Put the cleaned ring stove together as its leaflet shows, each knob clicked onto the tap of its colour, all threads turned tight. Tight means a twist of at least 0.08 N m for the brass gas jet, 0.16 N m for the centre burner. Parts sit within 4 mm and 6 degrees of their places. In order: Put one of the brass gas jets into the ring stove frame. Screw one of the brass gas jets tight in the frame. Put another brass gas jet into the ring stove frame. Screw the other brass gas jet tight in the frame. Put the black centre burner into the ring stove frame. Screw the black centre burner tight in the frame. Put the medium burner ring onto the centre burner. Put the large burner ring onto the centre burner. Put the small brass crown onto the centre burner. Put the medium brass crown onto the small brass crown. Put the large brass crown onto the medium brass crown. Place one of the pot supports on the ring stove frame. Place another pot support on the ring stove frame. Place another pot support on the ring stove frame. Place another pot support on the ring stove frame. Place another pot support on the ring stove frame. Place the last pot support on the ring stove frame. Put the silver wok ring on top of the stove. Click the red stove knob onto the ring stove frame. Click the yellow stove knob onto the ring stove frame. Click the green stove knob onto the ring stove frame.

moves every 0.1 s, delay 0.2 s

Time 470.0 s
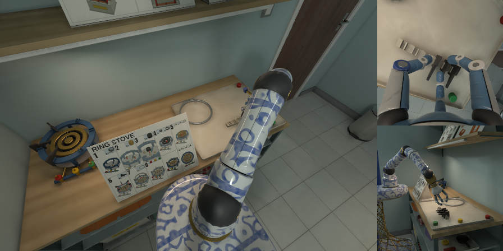C552 R590671419480589540590500544037t500474646i523513646m477513646e560572339

hold
hold
hold
hold
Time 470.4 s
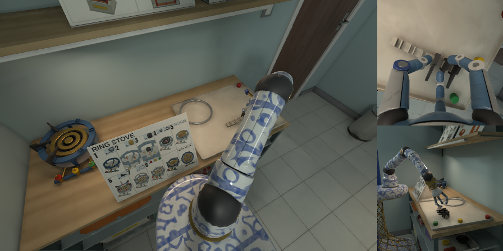C552 R590673419481589541590500544037t500474646i523513646m477513646e561573339

R500507500
R500515500
R500520500
R500521499
R500518499
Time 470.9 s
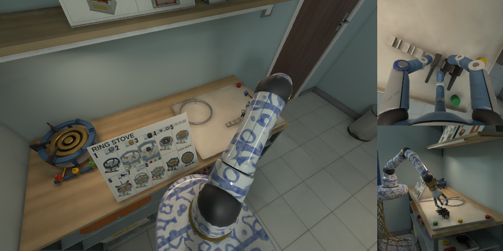C552 R590678419481589541590500544037t500474646i523513646m477513646e562576340

R500514500
R499507500
hold
R500500500
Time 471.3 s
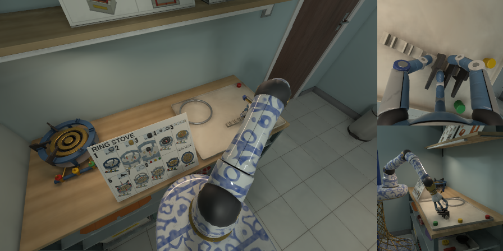C552 R590684419481589541590500544037t500474646i523513646m477513646e563579341

hold
Rt500503500i499499500m502499500
R500500500t500505500i497498500m504498500
R500501500
Rt500505500i497498500m504498500
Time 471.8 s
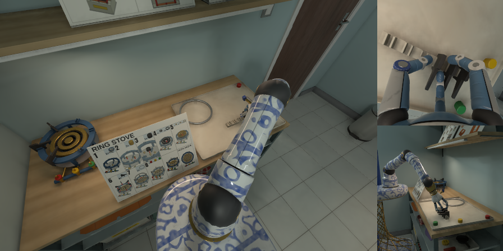C552 R590684419481589541590500544034t500476646i522512646m478513646e563579341

R500501500t500505500i497498500m504497500
R500501500t500505500i497498500
R500502500t500505500i497498500m504497500
Rt500505500i497498500m504498500
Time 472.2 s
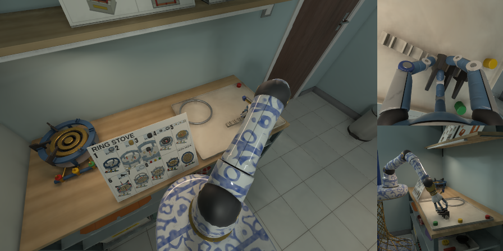C552 R590684419481589541590500544023t500482646i518510646m483510646e564580341

R500501500t500505500i497498500m504498500
R500501500t500505500i496498500m504497500
Rt500499500m504497500
R501501500t500499500i501501501m505497500
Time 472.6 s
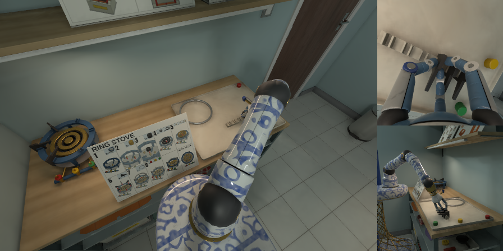C552 R590685419481589541590500544015t500487647i515509646m487508647e564580341

Ri502501500m505496499
Rt500506498i496497498m504497497
Rt500514494i486491492m511492492
R499499500t500520489i478487486m519488485
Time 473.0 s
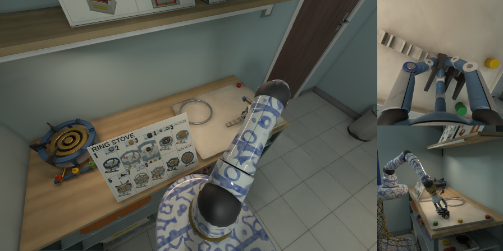C552 R591685419481589541590500544013t500486647i515509646m491507647e564580341

R500496500t500520488i480487486m519486485
R500493500t500521488i486488490m515486488
R500490500t500519489i484488489m517487487
R500488500i484488488
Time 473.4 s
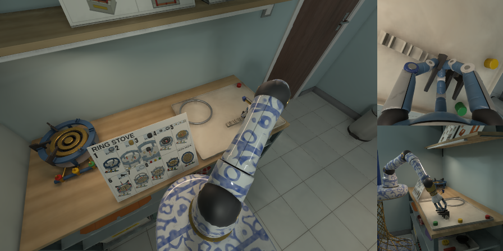C552 R590684419481589541590500544003t500488646i506506643m495506644e564580341

R500487500
R499486500
R495484500
R488484500
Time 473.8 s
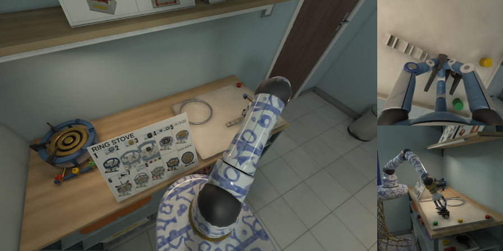C552 R590679419481589541590499544003t500488646i506506643m495506644e562576340

R477486502
R465490503
R455491503
R449491504
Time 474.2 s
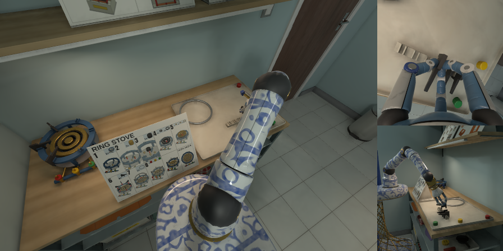C552 R582674419481589541590499543003t500488646i506506643m495506644e557570339

R446491504
R444492504
R444492504
R444493504
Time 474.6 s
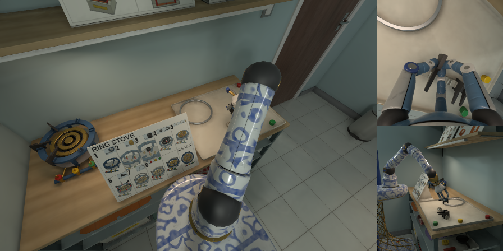C552 R560671421481589541590499543003t500488646i506506643m495506644e546562339

R444493504
R444492505
R444492505
R444492504
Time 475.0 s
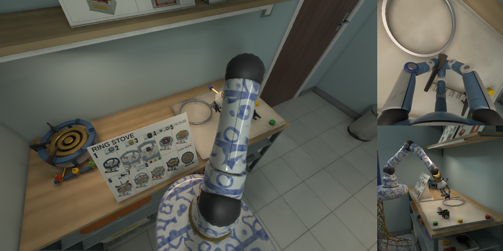C552 R536668423481589541590500543003t500488646i506506643m495506644e533558338

R445492504
R445492504
R445492505
R445492505
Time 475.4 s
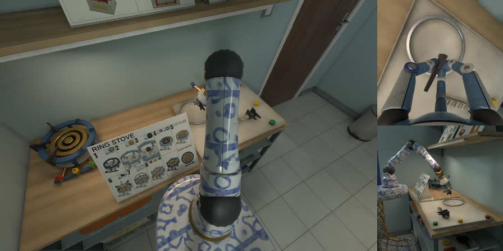C552 R513665424480589541590500543003t500488646i506506643m495506644e519556338

R444492505
R445492504
R449493504
R453494504
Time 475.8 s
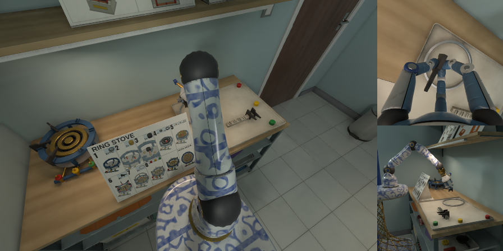C552 R490662426480589541590500544003t500488646i506506643m495506644e504557336

R460494503
R467495503
R476496502
R484497502
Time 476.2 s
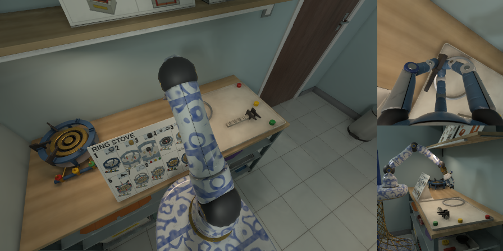C552 R472660428480589541590500544003t500488646i506506643m495506644e493559334

R492498500
R497499500
hold
hold
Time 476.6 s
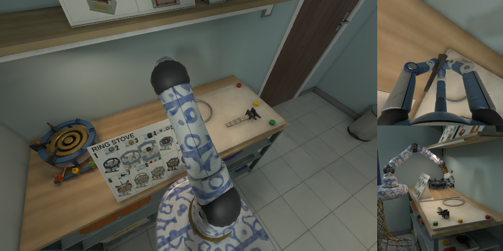C552 R468659428480589541590500544003t500488646i506506643m495506644e490560334

hold
B500501500
B500506500
B501514500
B501522500
B502529500
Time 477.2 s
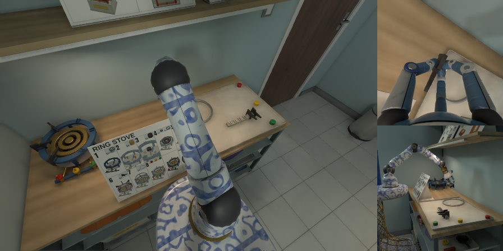C552 R468659428480589541590500544003t500488646i506506643m495506644e490560334

B502536500
B503542500
B503547500
B503552500
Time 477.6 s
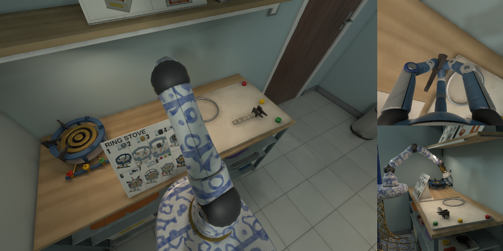C552 R468659428480589541590500544003t500488646i506506643m495506644e490560334

Rm517486486 B503556500
B503558500
B503559500
B503561500
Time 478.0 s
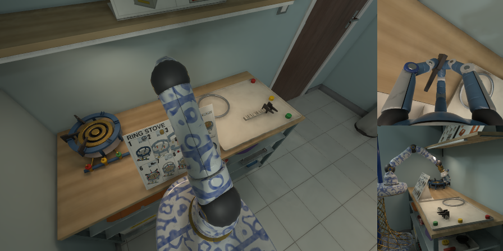C552 R468659428480589541590500544003t500488646i506506643m495506644e491560334

B503560500
B503558500
B504556500
B503551500
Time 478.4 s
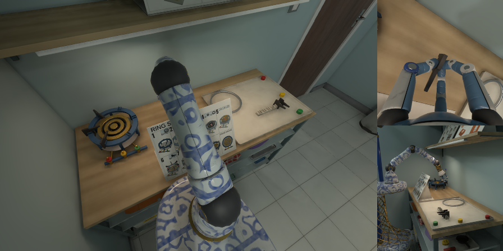C552 R468659428480589541590500544003t500488646i506506643m495506644e490560334

B503547500
B502542500
B502536500
B502529500
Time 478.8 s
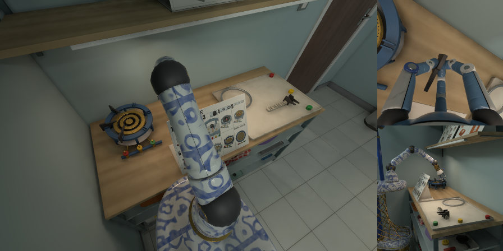C552 R468659428480589541590500544003t500488646i506506643m495506644e490560334

B502522500
B501514500
B500506500
hold
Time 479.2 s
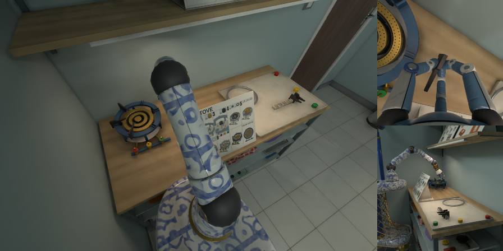C552 R468659428480589541590500544003t500488646i506506643m495506644e491560334

hold
hold
R491498501500503502500
R482497503499507503500
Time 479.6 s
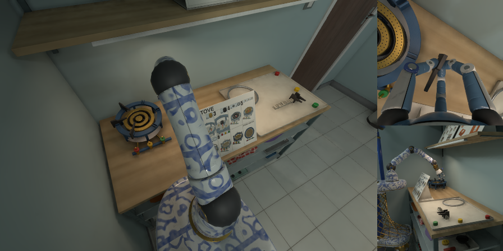C552 R468659428480589541590500544003t500488646i506506643m495506644e490560334

R472496504499511505500
R465495505499514506500
R461494506499515507500
R458494506499516507500
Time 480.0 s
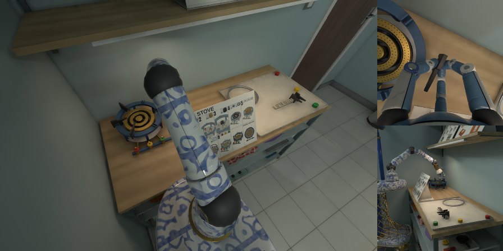C552 R457658430480588542595507530003t500488646i506506643m495506644e483564333

R458495507499516508500
R458496506499516508500
R463499506499514507500
R469502504499512506500
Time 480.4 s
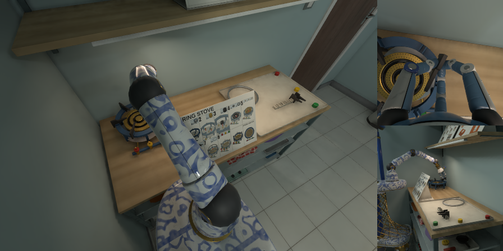C552 R440656432480588544598518508003t500488646i506506643m495506644e473572331

R481507503500507504500
R492509501500503502500
R498507501
R500502500501500501500
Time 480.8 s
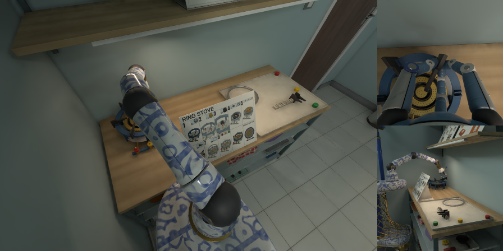C552 R431658433481587545597523496003t500488646i506506643m495506644e468579331

hold
hold
hold
hold
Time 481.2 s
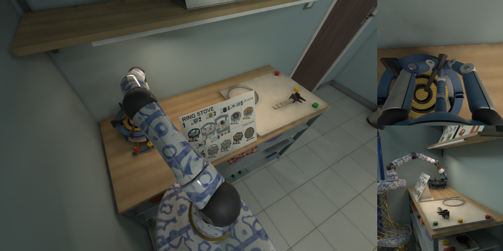C552 R431659433480587546597524496003t500488646i506506643m495506644e468579331

R500500500
R500503500500499501500
R500505499
R500505499500499502500
R499504499501499502500
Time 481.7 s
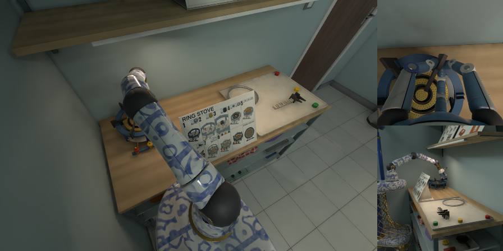C552 R431660433479586546597525497003t500488646i506506643m495506644e468579332

R499505499501499502500
R500504499
R500503499
R500503500
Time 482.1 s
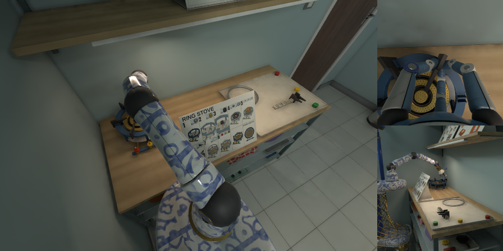C552 R430663433476585546596527498003t500488646i506506643m495506644e469579332

R500503500
R500502500
R500502499
R500503499
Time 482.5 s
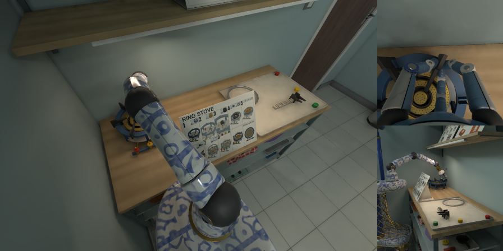C552 R430664433476585546596527498003t500488646i506506643m495506644e469580333

R500503500
R501503500
R501502500
R500499500
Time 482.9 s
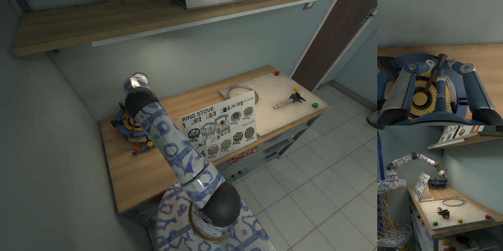C552 R430665433476585546596528498003t500488646i506506643m495506644e469580333

R500499500
hold
Rm517487486
hold
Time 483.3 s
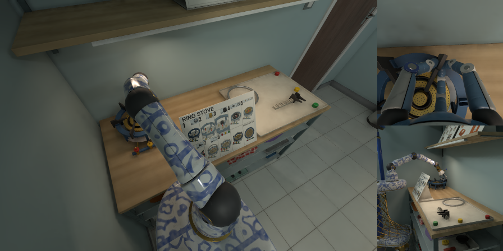C552 R430665433476585546596528498003t500488646i506506643m495506644e469580333

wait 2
R501499500
R503499500501499501500
R504500500
R505500499500500500500
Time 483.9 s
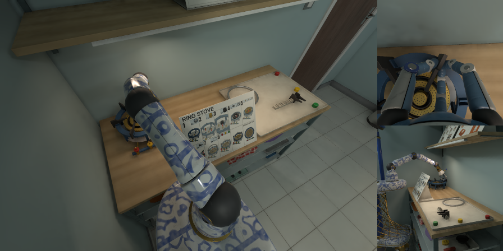C552 R431665433476585546596528499003t500488646i506506643m495506644e469580333

R502500499500500497500
R500500500500500493500
R498501500499500490500
R497502500499501488500
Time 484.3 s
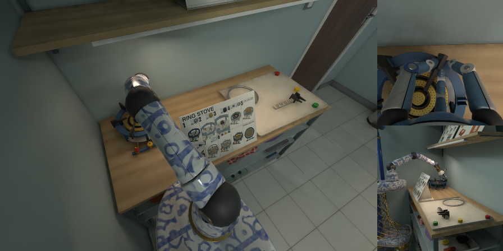C552 R431665433479586547597524499003t500488646i506506643m495506644e468581332

R496503500500501488500
R496504501500500488500
R497504501500500491500
R498503500
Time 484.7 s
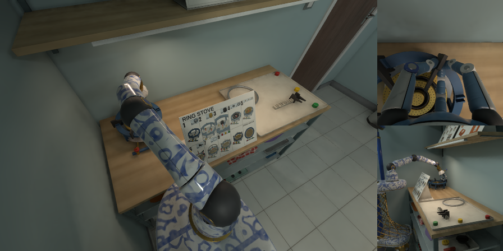C552 R430667433493589546600508499003t500488646i506506643m495506644e463589331

R499501500
hold
R500500500
hold
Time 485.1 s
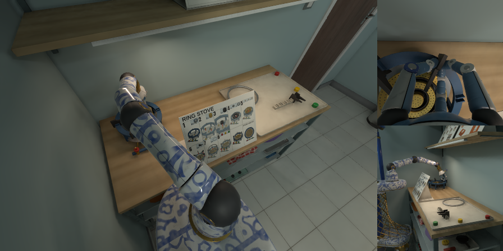C552 R430668433497589546600504499003t500488646i506506643m495506644e462592331

hold
hold
hold
hold
R500500499
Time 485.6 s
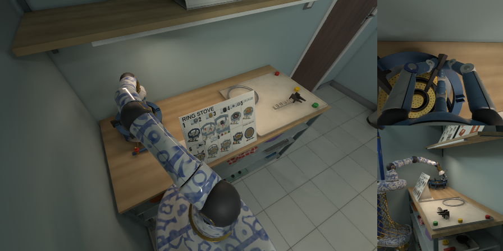C552 R430668433497589546600504499003t500488646i506506643m495506644e462592331

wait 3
Rt500513493i490492493m511491492
R500499500t500503499i497498499m503498499
Rt500499500i501500500m499500500
R500498500t500499500i501501500m499501500
Rt500499499i502501499m498501499
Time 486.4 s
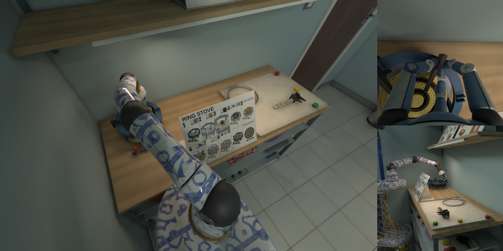C552 R429668433497589546600504499006t500486647i507507644m495507645e462592331

R500497500t500498499m498501499
R500493500t500493499i507503500m492503500
R500489500t500491500i510504502m488504502
R500485500t500494500i510504503
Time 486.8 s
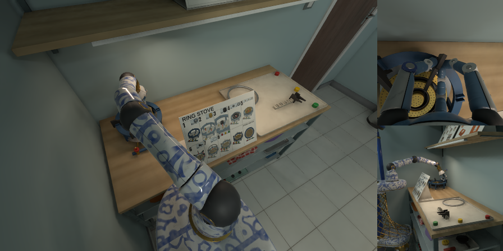C552 R429666433497589546600504499012t500483646i510508643m492508644e462591331

R500483500m493502502
R500488500i503501501
R501495500i501500501
hold
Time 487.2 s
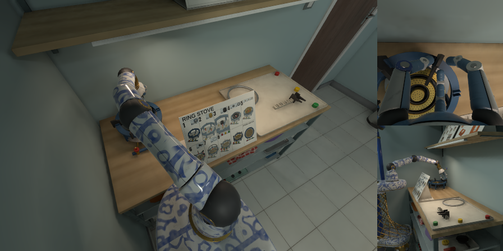C552 R429661433497589546600504499029t500477646i519512646m481512646e462589331

hold
Ri501500500m499500500
hold
R500498500t500497500i503501500m497501500
R504490499t500496500i503501500m497502500
R510483499
R523486497
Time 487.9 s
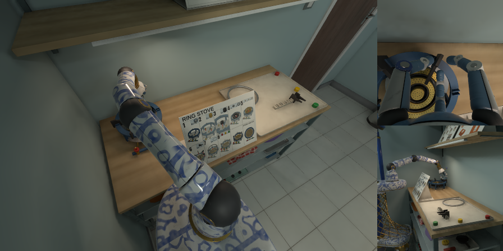C552 R430660433497589546600504499032t500476646i521512647m479512646e463587330

R536495496
R546502494
R550506493
R551509493
